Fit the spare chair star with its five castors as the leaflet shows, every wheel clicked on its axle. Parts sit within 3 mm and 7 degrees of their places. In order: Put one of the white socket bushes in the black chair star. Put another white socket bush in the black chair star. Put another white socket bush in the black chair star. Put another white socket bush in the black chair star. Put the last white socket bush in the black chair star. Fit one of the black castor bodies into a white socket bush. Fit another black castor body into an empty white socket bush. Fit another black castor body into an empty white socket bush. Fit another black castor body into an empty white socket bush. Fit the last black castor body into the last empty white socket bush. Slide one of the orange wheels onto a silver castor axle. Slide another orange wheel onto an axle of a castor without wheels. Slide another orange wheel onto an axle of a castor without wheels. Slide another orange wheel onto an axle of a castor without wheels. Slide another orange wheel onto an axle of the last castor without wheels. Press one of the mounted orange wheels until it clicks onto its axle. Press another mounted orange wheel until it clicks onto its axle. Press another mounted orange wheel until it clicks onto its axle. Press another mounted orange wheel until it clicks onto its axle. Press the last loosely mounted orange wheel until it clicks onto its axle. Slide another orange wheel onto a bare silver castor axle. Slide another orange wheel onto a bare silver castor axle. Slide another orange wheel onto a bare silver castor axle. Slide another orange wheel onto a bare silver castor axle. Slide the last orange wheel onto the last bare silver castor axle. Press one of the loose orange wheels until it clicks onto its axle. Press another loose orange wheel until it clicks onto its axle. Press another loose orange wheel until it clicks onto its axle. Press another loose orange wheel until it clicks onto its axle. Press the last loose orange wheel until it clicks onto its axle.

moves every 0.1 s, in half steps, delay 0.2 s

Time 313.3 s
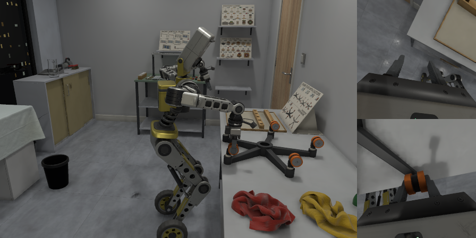C518 R566641560500600500487500401043e495573555 L561616805537593505513500401062e471582803

R494498502498500488500
R494498500499500490500e473504509
R496500501
R498502501
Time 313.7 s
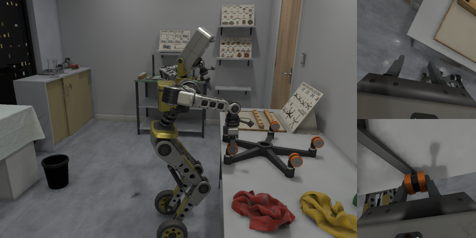C518 R565641560508600499487500401043e490572557 L561616805537593505513500401062e471582803

hold
hold
R498502501500500500510
R500502500
R502500499500500500512
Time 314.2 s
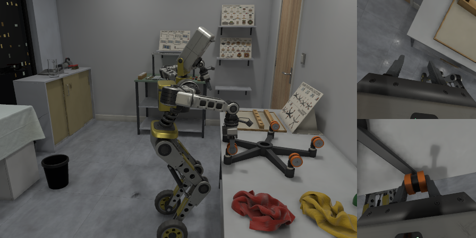C518 R564641560508600499487500401051e489573557 L561616805537593505513500401062e471582803

hold
hold
hold
R500490500
R498476501
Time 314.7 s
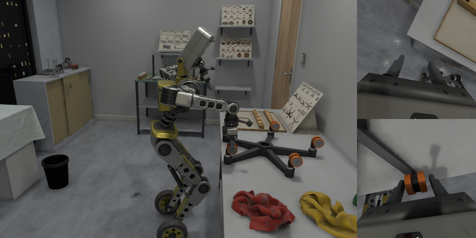C518 R565641560508600499487500401063e489573557 L561616805537593505513500401062e471582803

R496458501
R496444506
R500438521503498503500
R508440544506498504500
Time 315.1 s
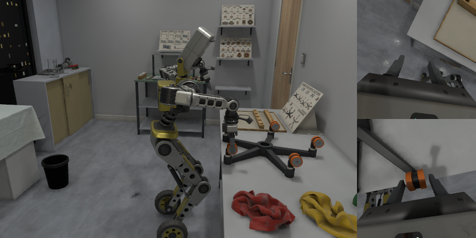C518 R564635561508600499487500401063e488572558 L561616805537593505513500401062e471582803

R519450578507498508500e551510482
R528462607508496512506e579516472
R532474620509496516500e608524470
R533482624507496517500e632540474
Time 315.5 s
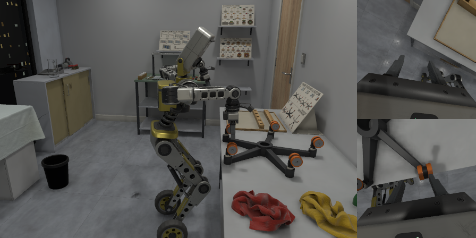C518 R566624570505600502488502401063e492572556 L561616805537593505513500401062e471582803

R530492627505496517500e656560488
R526502628502496518500
R521512625500498519500
R516524621498500520500
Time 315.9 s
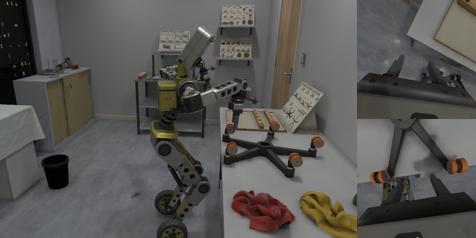C518 R573620600492599507491506401069e529585552 L561616805537593505513500401062e471582803

R512534610497502518500e627542562
R508538592494502514500e596514557
R506530563497502509500e559496540
R504520539498502507500e532492521
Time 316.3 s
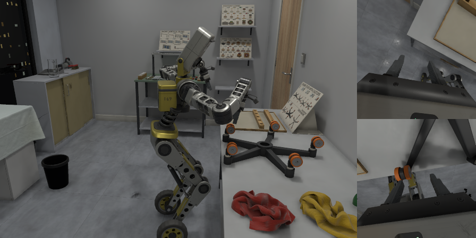C518 R576624622479598505491503400069e553594561 L561616805537593505513500401062e471582803

R502512518
hold
R500500500
hold
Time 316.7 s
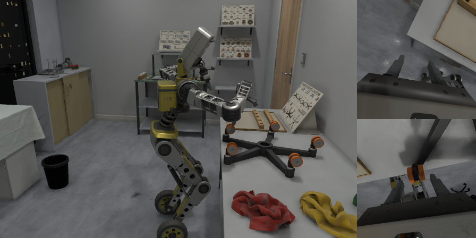C518 R577629632474596502490499401069e562594567 L561616805537593505513500401062e471582803

hold
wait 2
R497506499
R496514499
R494528500500502500500
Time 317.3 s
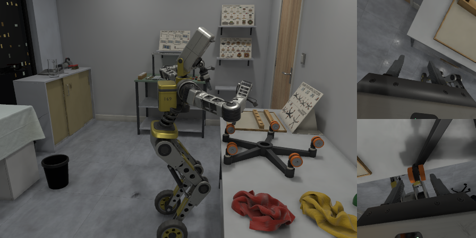C518 R577629632474597502490500401069e562594567 L561616805537593505513500401062e471582803

R492538501
R489542499500502500500
R489540499
R491530499
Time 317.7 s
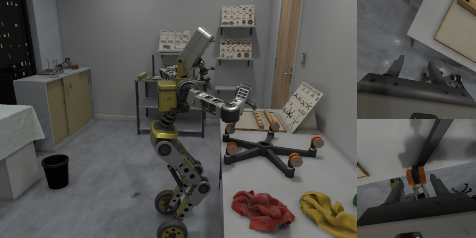C518 R576634631474597503489500401069e560595566 L561616805537593505513500401062e471582803

R494520500500502500460
R498510501500502500460
R499502503500500500460
R501500502500500500460
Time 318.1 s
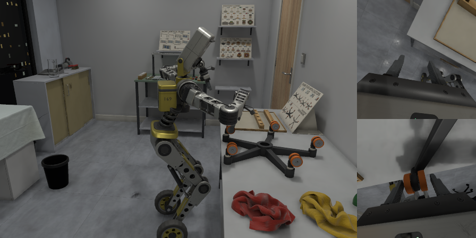C518 R574641631474597503488500401057e558597565 L561616805537593505513500401062e471582803

R501500502500500500460
R501500502500500500460
hold
hold
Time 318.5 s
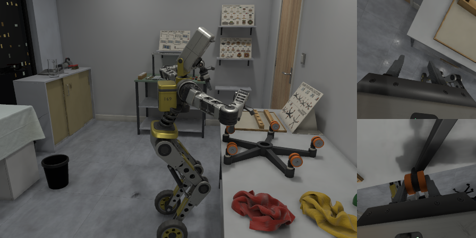C518 R574641632474597503487499401043e559598565 L561616805537593505513500401062e471582803

R500500500502500499500
R500500500501500497500
R496500501500500494500
R494500502499500490500
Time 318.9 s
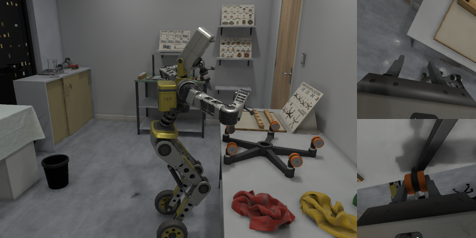C518 R574641632474597503488500401043e558597565 L561616805537593505513500401062e471582803

R492498501499500490500
R494498500499500492500
R496502499
R498502501500500500500
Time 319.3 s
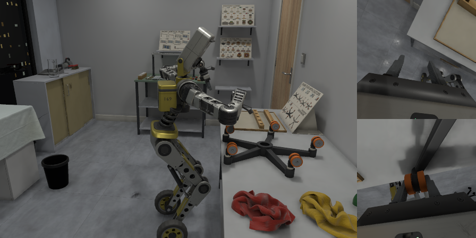C518 R573641632482598502488500401043e557597564 L561616805537593505513500401062e471582803

R498502501
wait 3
R498502501500500500510
R500500500500500500520
hold
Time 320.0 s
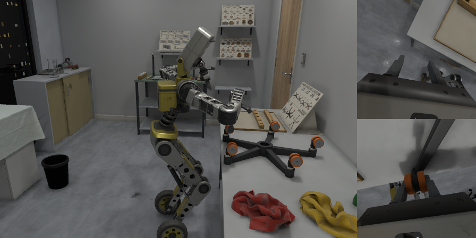C518 R573641632483598502488500401043e557597564 L561616805537593505513500401062e471582803

hold
hold
R502492499
R504482499
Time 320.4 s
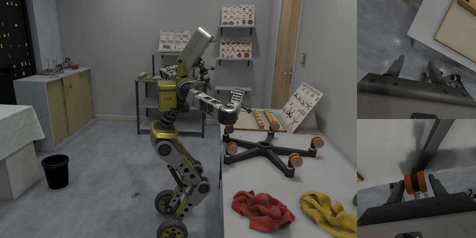C518 R573641632483598502488500401063e557597564 L561616805537593505513500401062e471582803

R506464498
R510450497
R516446491501500497500
R526448477504498492500
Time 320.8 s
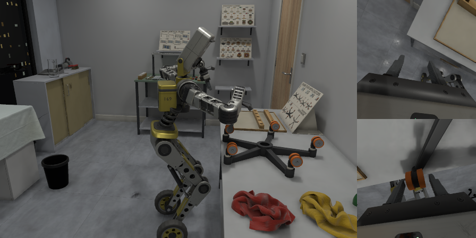C518 R574634631483599502488500401063e558595564 L561616805537593505513500401062e471582803

R537456450510496484500
R544464427512492477540
R542468409510490472540
R537468400507488468530
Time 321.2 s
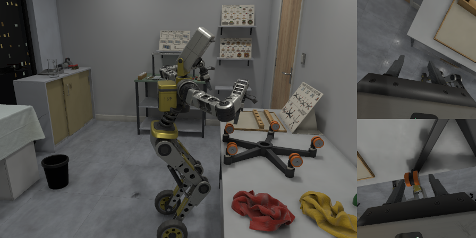C518 R581624622493599508491507401080e549590558 L561616805537593504513500401062e471582803

R528466390502488466500
R518464387497486465500
R513464384493486466500
R512464387491488471500e405484499
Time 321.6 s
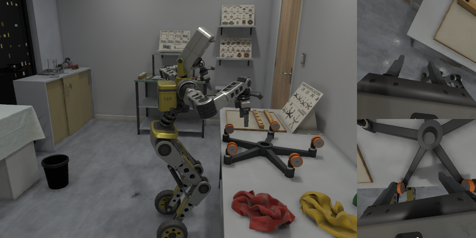C518 R588617599517598510503510401110e523583551 L561616805537593504513500401062e471582803

R510468400490490476500e430498504
R511474417489492480500e451496505
R508482441492496488500e470496503
R505488463496498493500e482500502
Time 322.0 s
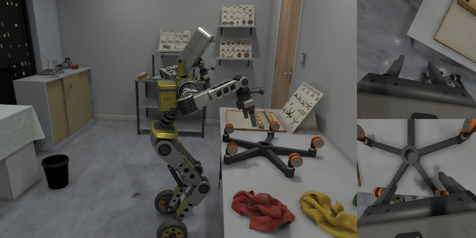C518 R590610577534594506512502401110e507581551 L561616805537593505513500401062e471582803

hold
R501498496
hold
hold
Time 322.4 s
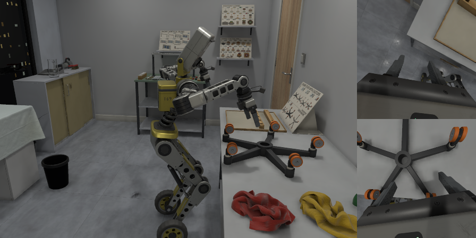C518 R591608572537593505513500401110e504581552 L561616805537593505513500401062e471582803

hold
hold
hold
hold
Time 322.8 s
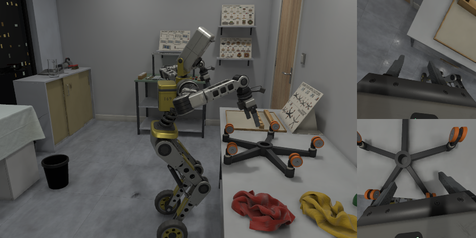C518 R591608572537593505512500401110e505581552 L561616805537593505513500401062e471582803

hold
hold
hold
hold
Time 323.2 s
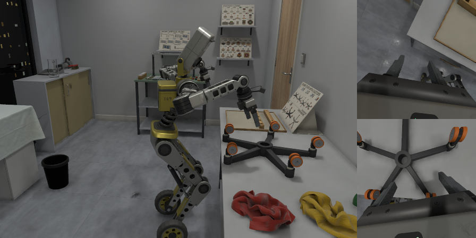C518 R591608572537593505512500401110e505581552 L561616805537593505513500401062e471582803

done
